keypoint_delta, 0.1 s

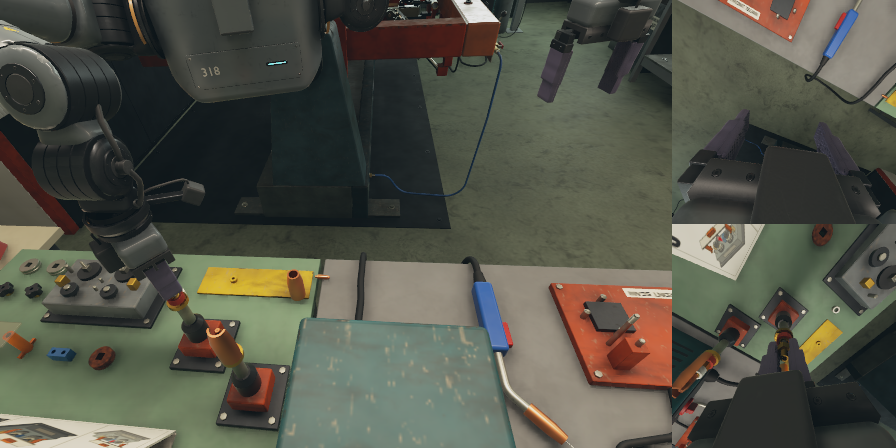R -277 400 306, 0 100 0, -68 0 73, 16. L 364 241 534, 0 100 0, -99 0 -17, 94. Base. Camera 1451, -4 69 72, 100 6 0

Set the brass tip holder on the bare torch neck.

R500504500495501505505501495
